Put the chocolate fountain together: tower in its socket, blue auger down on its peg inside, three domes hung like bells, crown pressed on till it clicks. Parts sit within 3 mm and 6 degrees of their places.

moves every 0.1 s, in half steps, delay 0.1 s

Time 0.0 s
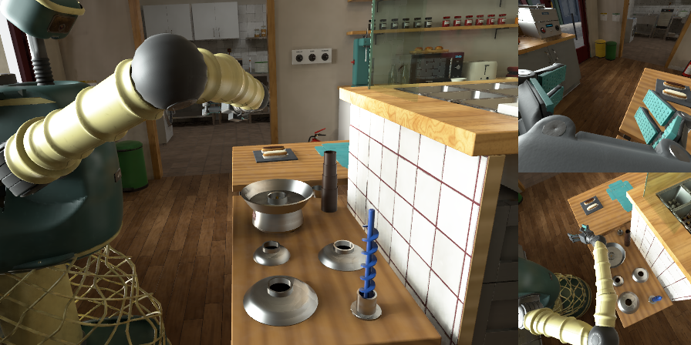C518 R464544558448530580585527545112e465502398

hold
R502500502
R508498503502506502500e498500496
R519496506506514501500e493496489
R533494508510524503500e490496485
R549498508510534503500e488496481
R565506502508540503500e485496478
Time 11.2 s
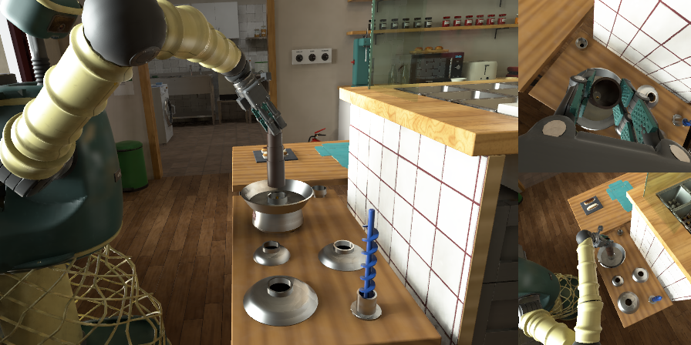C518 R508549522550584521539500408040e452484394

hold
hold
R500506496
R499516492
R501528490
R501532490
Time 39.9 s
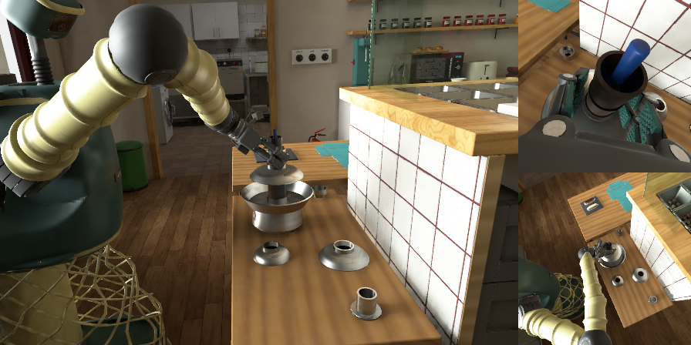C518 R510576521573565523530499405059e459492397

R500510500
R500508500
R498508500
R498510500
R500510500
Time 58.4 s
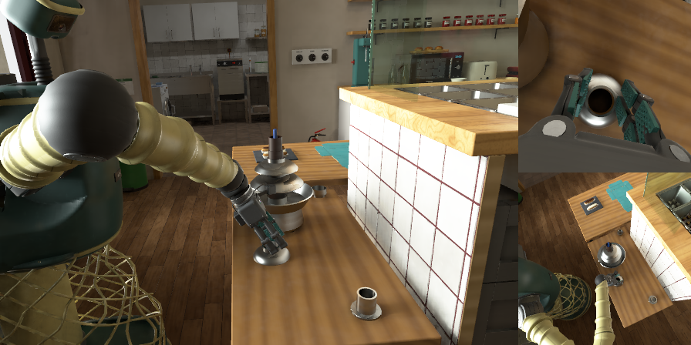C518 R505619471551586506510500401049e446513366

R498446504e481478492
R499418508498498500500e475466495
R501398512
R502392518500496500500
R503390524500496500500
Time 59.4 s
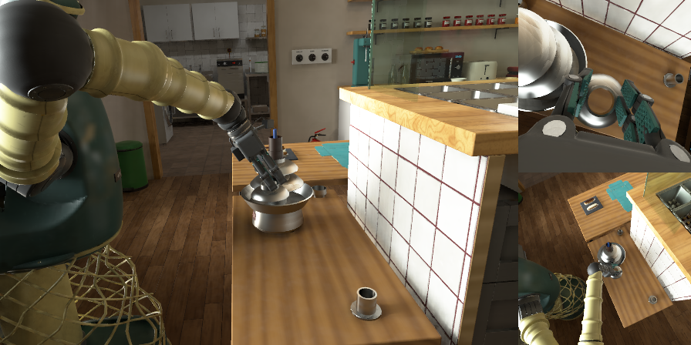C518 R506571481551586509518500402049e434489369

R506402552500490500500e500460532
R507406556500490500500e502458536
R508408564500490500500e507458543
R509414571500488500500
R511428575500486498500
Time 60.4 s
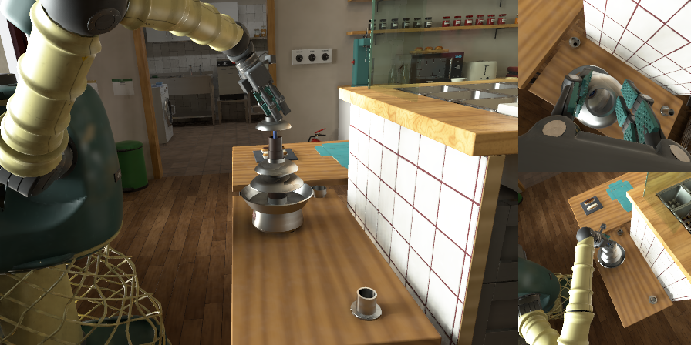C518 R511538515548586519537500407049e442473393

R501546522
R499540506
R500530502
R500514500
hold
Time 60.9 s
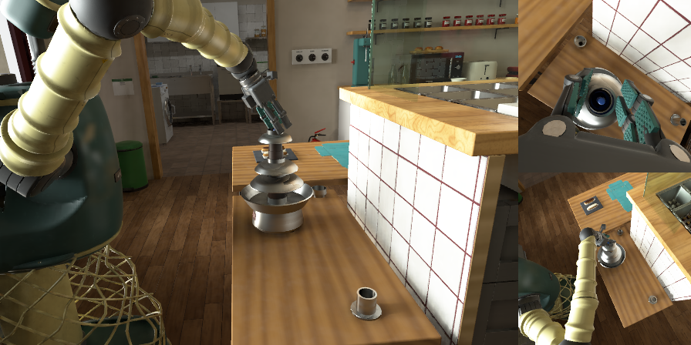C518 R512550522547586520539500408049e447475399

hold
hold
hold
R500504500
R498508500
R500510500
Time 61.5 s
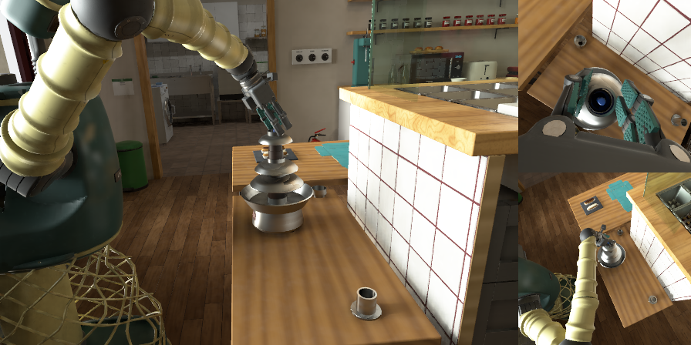C518 R512550521547586520540500408049e447475399

R500510502
R498510502
R498510500
R500510500
R500510500
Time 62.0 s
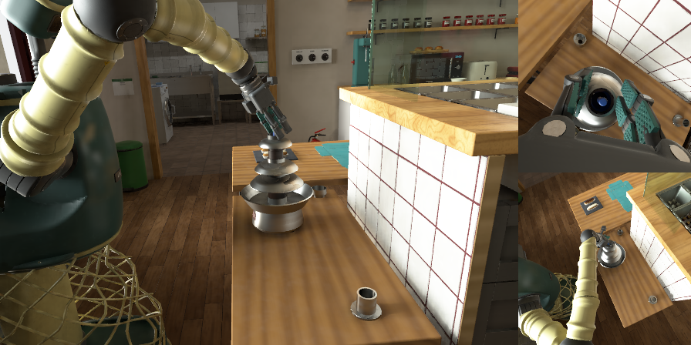C518 R511553521547586520540500408049e448476399

R500510502
R500510502
R500510500
R500510500
R500510500
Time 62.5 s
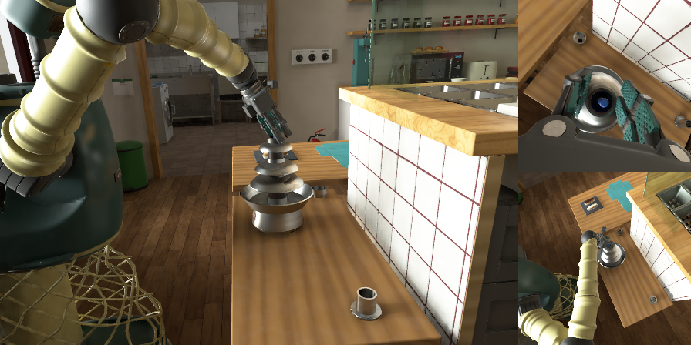C518 R512556521547586520540500408049e449477399

R498510500
R498510500e507510495
R500510502e508510497
R500510502
R500510502
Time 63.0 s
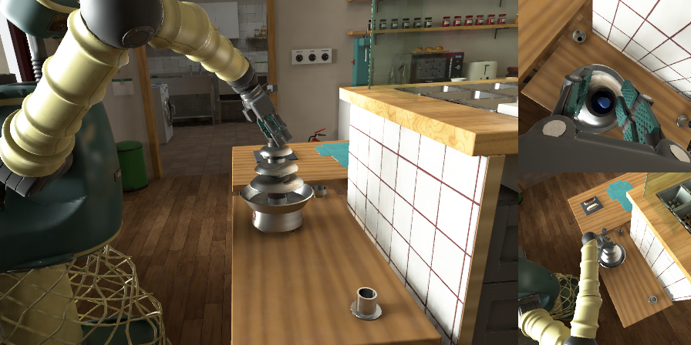C518 R512559521547586520540500408049e450478399

R498510500
R500510500
R500506500
hold
hold
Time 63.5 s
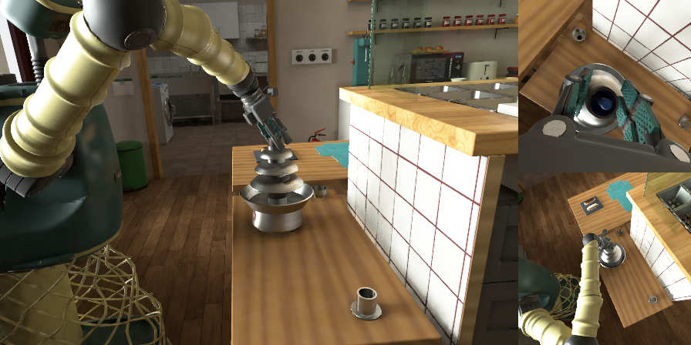C518 R512561521547586520539500408049e451479399

R500502502500498500521
hold
hold
hold
hold
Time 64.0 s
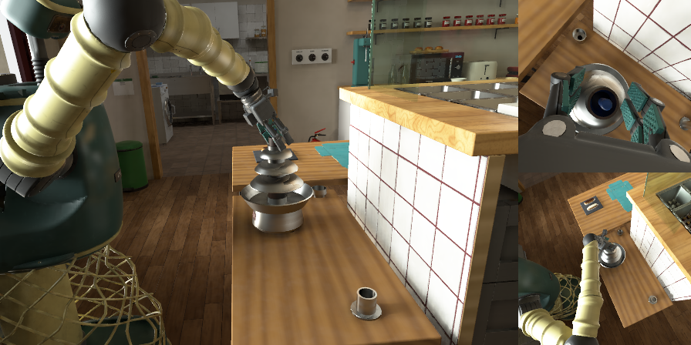C518 R512561521547586521540500408070e451479399

hold
R500486500
R500474502
R509474509500494500500
R522484517500484500500
R540496527500476500500
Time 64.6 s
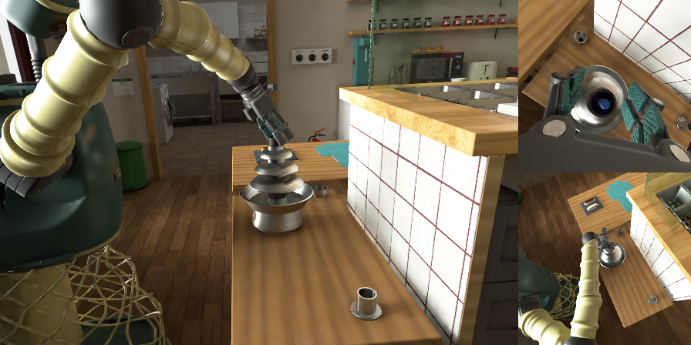C518 R513557523546586522543500410070e451479399

R547504539500470502500
R550514548500466500500
R551526554500464500504
R549536557502464500500
R549542559502464498500
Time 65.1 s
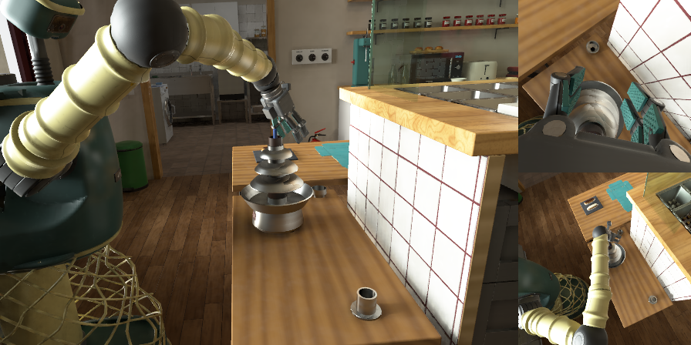C518 R526560534537587534568500427073e463490406

R547548559503464496500
R544556561504464498500
R540562562504464498500
R538566562506464497503
R537572560508464497500
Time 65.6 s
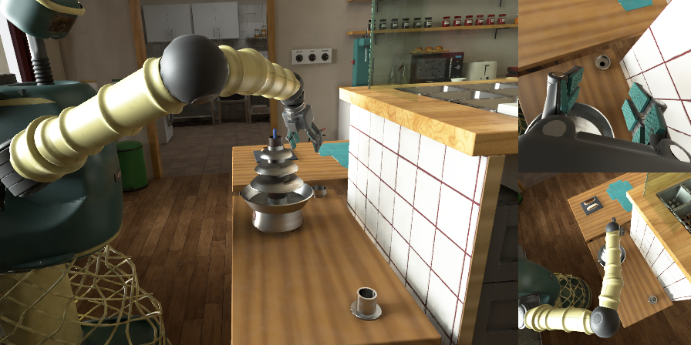C518 R538575551524585546588500453074e476509417

R535576558508464497503
R533578556508466497500
R529580557508466497500
R529586555508464497500
R527588553506466497500
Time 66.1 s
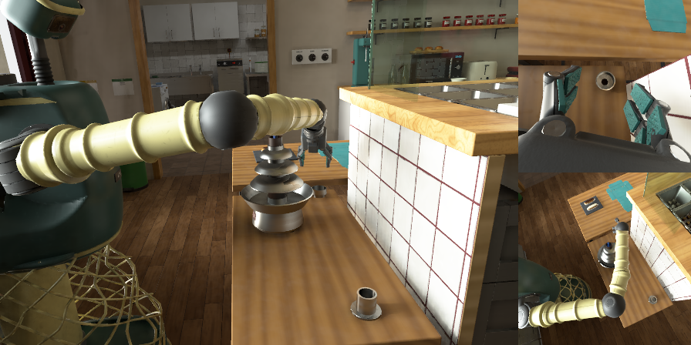C518 R547596566508582556599500485079e486536430

R524584548506470499500
R519574540506474499504
R513554525504482500500
R506534513502490498500
R501514506502496498500
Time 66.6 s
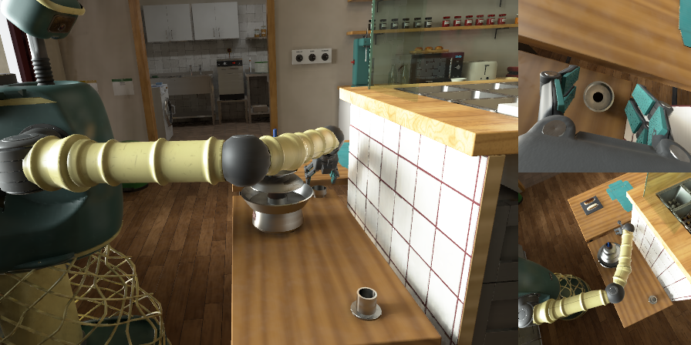C518 R552615576494580560600501509083e489554442

R498506502
hold
R500500500500500500503
R498498500500500500503
R498500500500500500503
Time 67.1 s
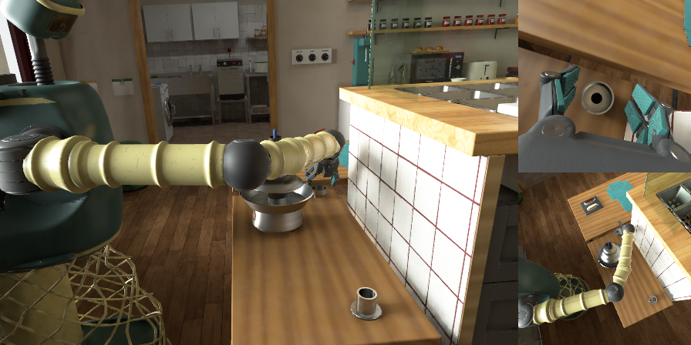C518 R552616577494580560599500510086e489555443

R500500500500500500494
R498504500
R494510501
R492520501498500500497
R494530503
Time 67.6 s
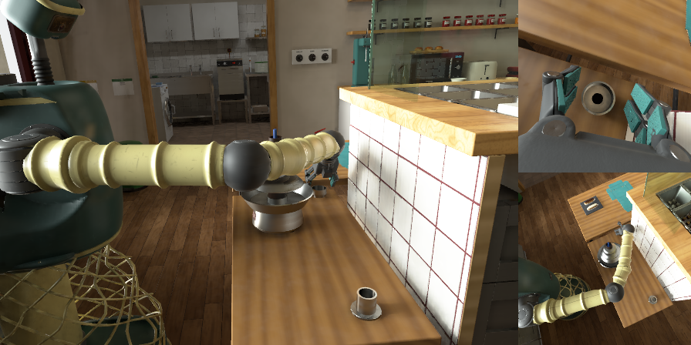C518 R551618576494580560599500510078e489556442

R496530502
R498524500
R500514500
R500506500
R498500500500500500503
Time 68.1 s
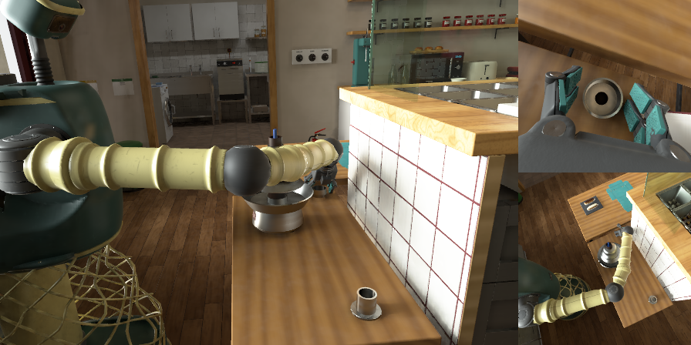C518 R551624577494580560599500510077e489559443

R498498500500500500470
hold
hold
R500500500
hold
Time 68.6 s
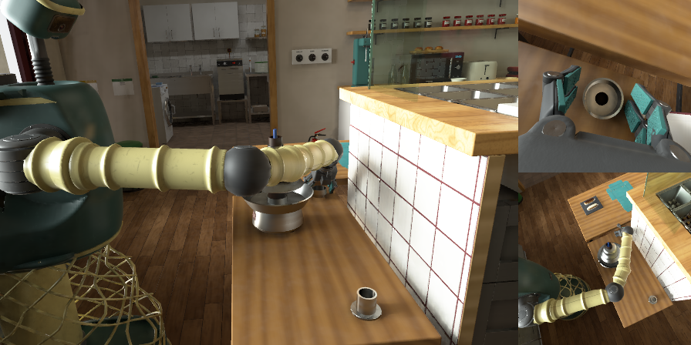C518 R550624577494580560599500510080e489559443

hold
hold
hold
R500498500
R500484500500502500500
R498464496500504500500
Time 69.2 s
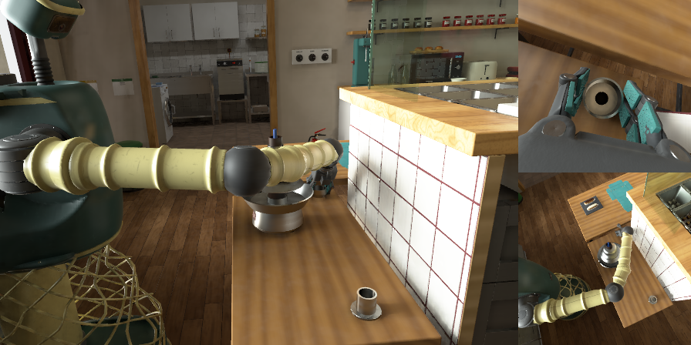C518 R550623577494580560599500510057e489558443

R491440489500508500500
R483422480500512500500
R478408470500518500500
R476404465500522500500
R471406461500524500500
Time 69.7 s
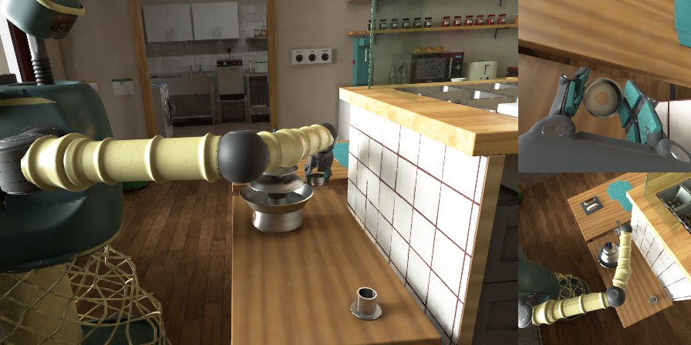C518 R548607573500580560600500500057e488546434

R469408459500526500500
R468410455498526502500
R466410456498526502500
R466412454498526500500
R464414452500528500500
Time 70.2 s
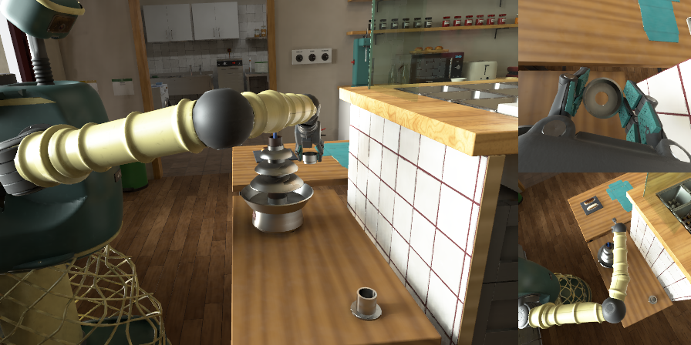C518 R538580560516580558596500473057e479518416

R464416450500528502500
R464416448498528502500
R461420446498528500500
R457420445498530500500
R455426441498532500500
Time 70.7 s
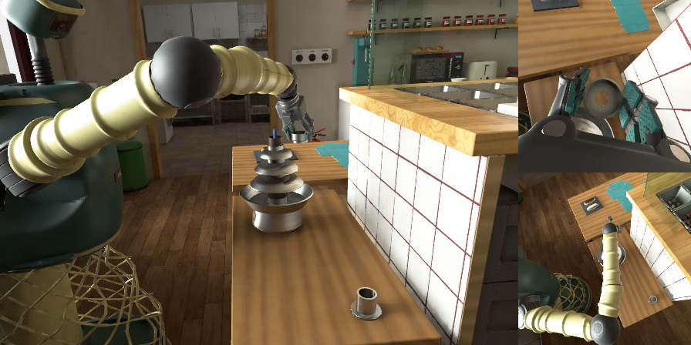C518 R528558546531579552586500449057e465497403

R454430439498532502500
R452438433498532502500
R449446432498532500500
R450464436498530500500
R457482443498526500500
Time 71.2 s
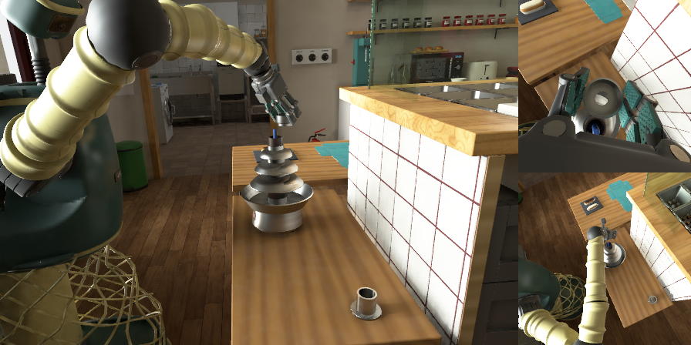C518 R517542530544579542569500428057e452484393

R471502461498518502500
R485516480498510502500
R495526493
R500528500
R500518502
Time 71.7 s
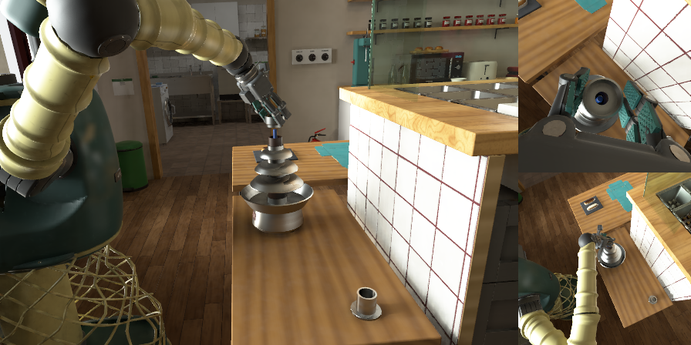C518 R510544521549580535558500418057e445481388

hold
hold
hold
R500500500
R500506500
R500510500
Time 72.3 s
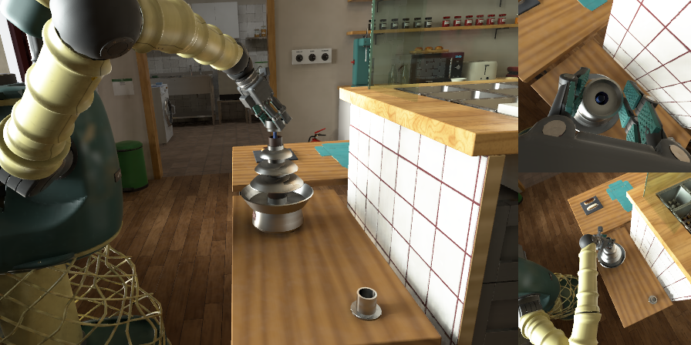C518 R510546521549580535558500418057e445482388

R500510500
R500510500
R498510500
R498512500
R500512502
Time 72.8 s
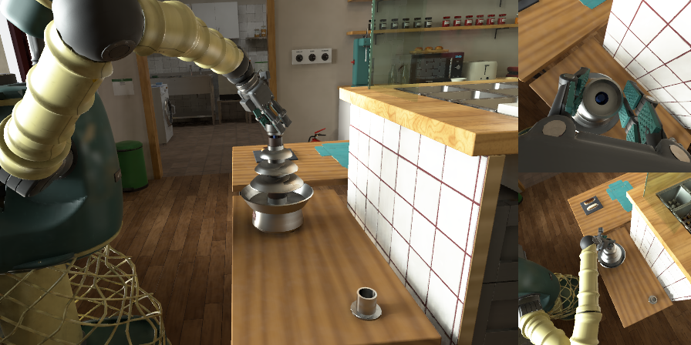C518 R510549521549580535558500418057e446482388

R500510502
R498510500
R498510500
R500510500
R500512500
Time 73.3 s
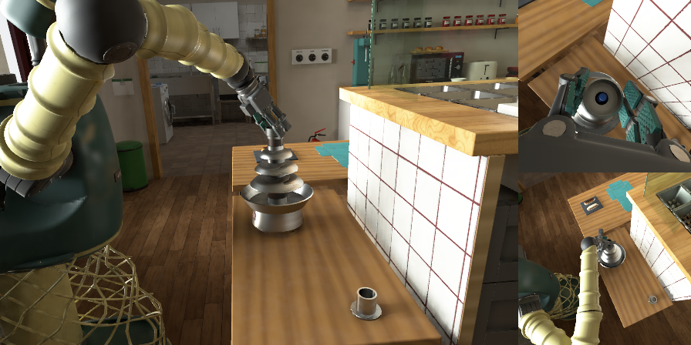C518 R510552521549580535558500419057e447483388

R500512500
R500508500
R500508500
hold
R500500500500500500500
hold
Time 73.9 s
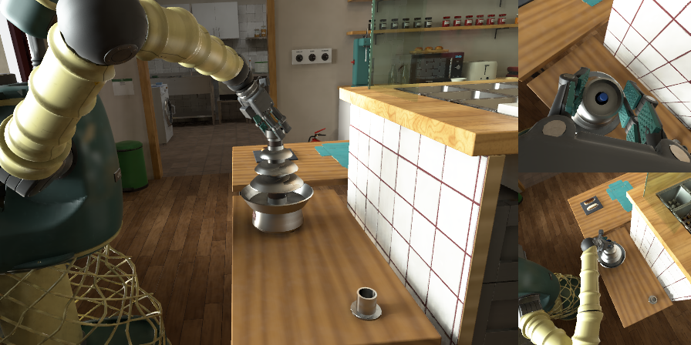C518 R510553521549580535558500419057e447484388

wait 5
R500498500498500500500
hold
hold
R500496500
hold
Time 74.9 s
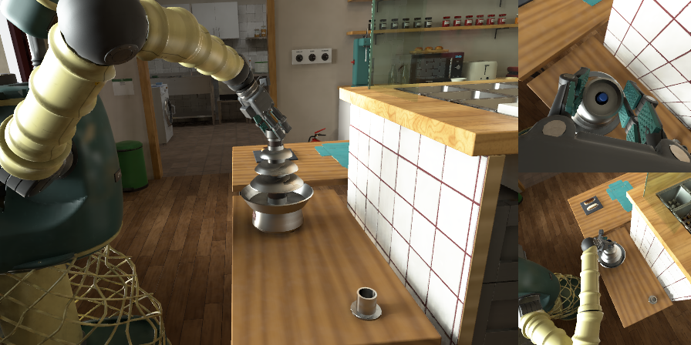C518 R510553521549580535558500419057e447484388

hold
hold
R498498500500500500500
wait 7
R500500500500500500523
hold
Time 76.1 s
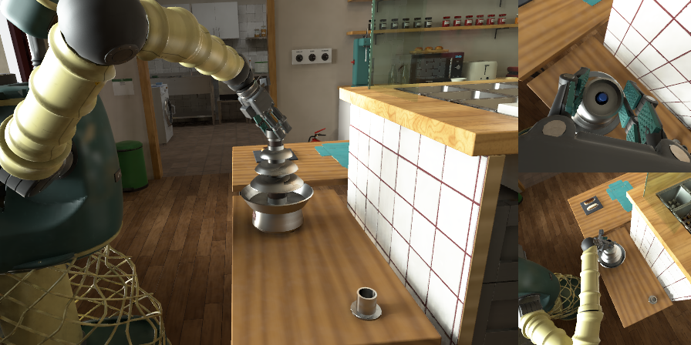C518 R510553521549580535558500419059e447484388

hold
hold
R498500502
R498490500
R498472500
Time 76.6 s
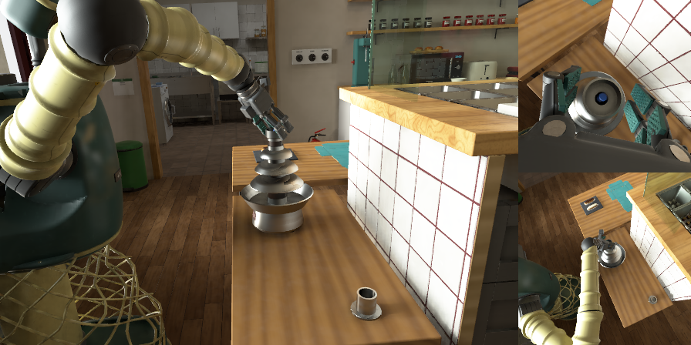C518 R510553521549580535558500419080e447484388

R496448498
R494428499
R492410497
R491398495
R489400493
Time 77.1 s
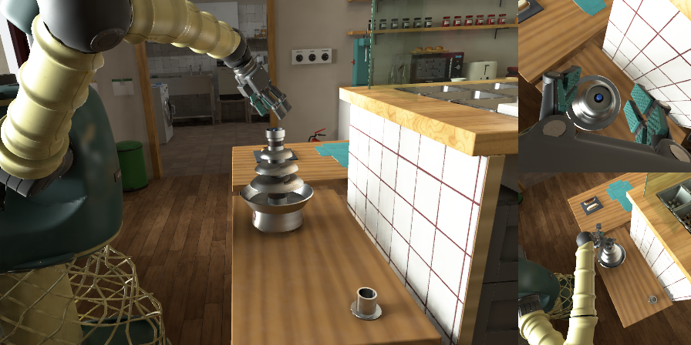C518 R508532520549580535558500418080e441477386

R491410493
R493430495
R496452498
R496476500
R500492500
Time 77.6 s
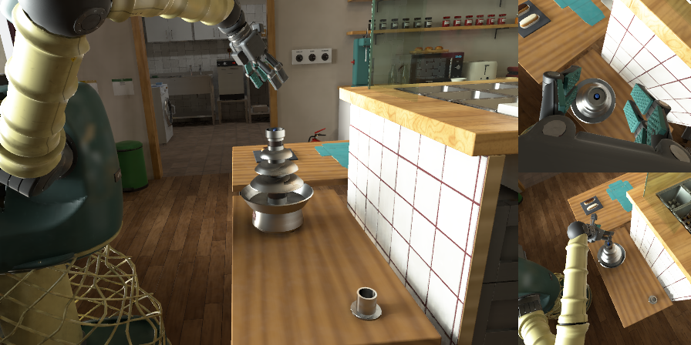C518 R507516518549580535558500418080e436473386

hold
R500500500
hold
hold
hold
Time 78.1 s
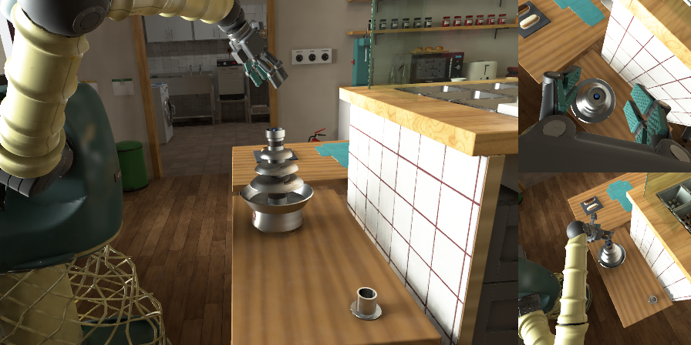C518 R507515518549580535558500418080e436473386

hold
hold
hold
hold
hold
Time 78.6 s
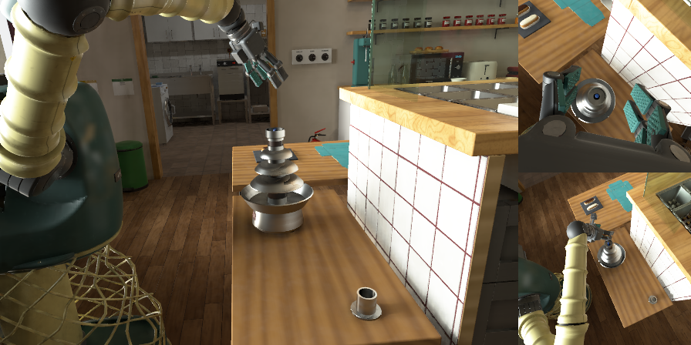C518 R507515518549580535558500418080e436473386

hold
hold
hold
hold
hold
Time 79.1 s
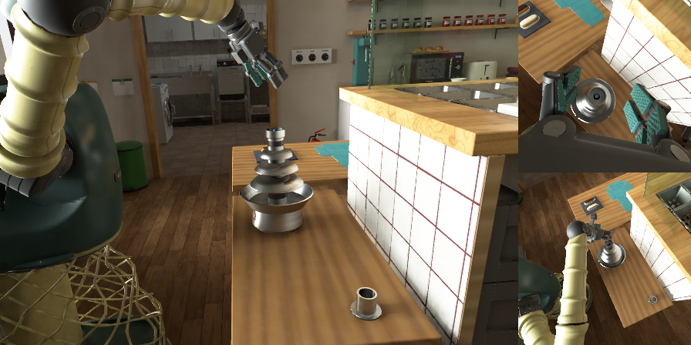C518 R507515518549580535558500418080e436473386

done
